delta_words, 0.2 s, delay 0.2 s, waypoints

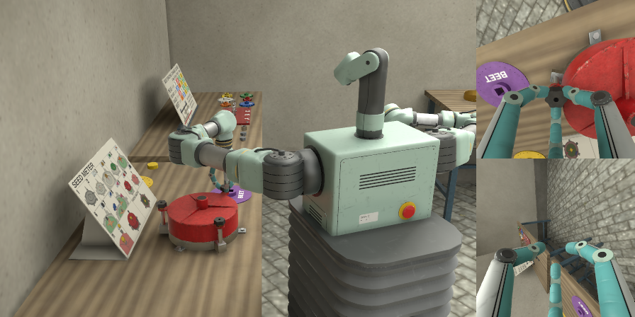R 484 608 1717, -3 58 82, -48 71 -52, 38, tips 0 -27 147, 23 14 146, -23 13 146. L -67 727 1576, 0 100 0, 16 0 -99, 24, tips 0 20 145, 17 -9 145, -19 -10 145. Base. Camera 844, -1 37 93, 100 3 0

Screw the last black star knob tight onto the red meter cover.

R left 1 tipnear 1 close 1t500500499i500500500m500500500 L left 1 up 3 away 1 cw 62 close 15t500475486i471517478m532518476 B500500499
